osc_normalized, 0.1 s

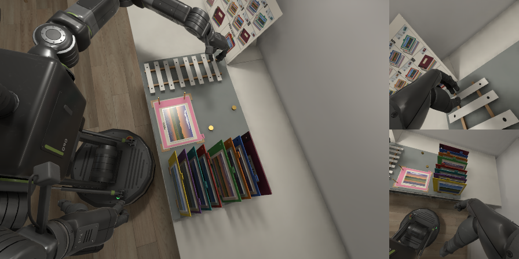R 251 -188 1104, -42 22 -88, 90 -1 -44, 96, tips 15 -12 123, 23 106 124, 6 106 125, -10 40 66, -22 39 60. L 537 439 866, -1 -1 -100, -94 -35 1, 13, tips 15 -33 124, 24 -61 126, 6 -61 125, -10 -40 66, -21 -40 59. Base. Camera 426 -155 1592, 6 33 -94, 99 8 9

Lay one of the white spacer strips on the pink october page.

[0.000, 0.000, 0.000, 0.000, 0.000, 0.000, -1.00, 0.000, 0.000, 0.000, 0.000, 0.000, 0.000, 0.000, 0.000, 0.000, 0.000, 0.000, 0.000, 0.000, 0.000, 0.000, 0.002, 0.003, 0.000, 0.000, 0.000, 0.000, 0.73, 0.000, 0.000, 0.000, 0.000, 0.000, 0.000, 0.000, 0.000, 0.000, 0.000, 0.000, 0.000, 0.000, 0.000, 0.000, 0.000, 0.000, 0.000]
